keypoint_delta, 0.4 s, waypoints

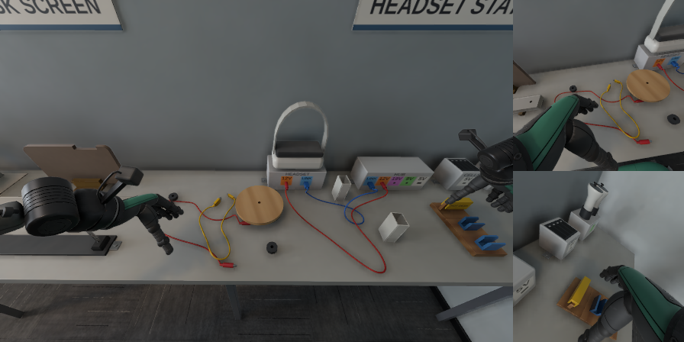R 617 428 357, -3 100 9, 100 2 3, 96, tips 15 -16 121, 21 110 122, 4 110 123, -13 111 120, -27 102 103. L -194 396 249, 48 87 -12, 18 -23 -96, 96, tips 15 12 123, 21 -106 124, 4 -106 125, -13 -107 122, -28 -104 102. Base. Head 0 35. Camera 522, 0 66 75, 100 0 0

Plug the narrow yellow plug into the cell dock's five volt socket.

R364462490460476483446510546t500500500i500500500m500500501r500500500l499504498 L500501500 B500500500
